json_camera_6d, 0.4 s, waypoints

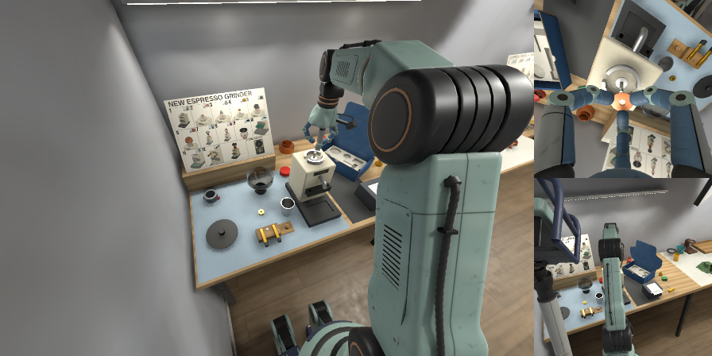R 182 -120 648, 0 69 73, -95 22 -21, 24, tips 0 -22 132, 17 9 132, -17 9 132. Base. Camera 1462, 0 -69 -72
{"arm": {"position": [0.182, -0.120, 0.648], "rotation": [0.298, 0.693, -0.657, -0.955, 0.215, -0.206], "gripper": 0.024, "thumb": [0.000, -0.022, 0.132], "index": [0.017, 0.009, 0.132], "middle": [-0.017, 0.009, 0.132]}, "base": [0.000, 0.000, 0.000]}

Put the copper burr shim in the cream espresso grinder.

{"arm": {"position": [0.183, -0.113, 0.655], "rotation": [0.298, 0.693, -0.656, -0.955, 0.215, -0.206], "gripper": 0.010, "thumb": [0.000, -0.019, 0.131], "index": [0.012, 0.007, 0.129], "middle": [-0.012, 0.007, 0.129]}, "base": [0.000, 0.000, 0.000]}
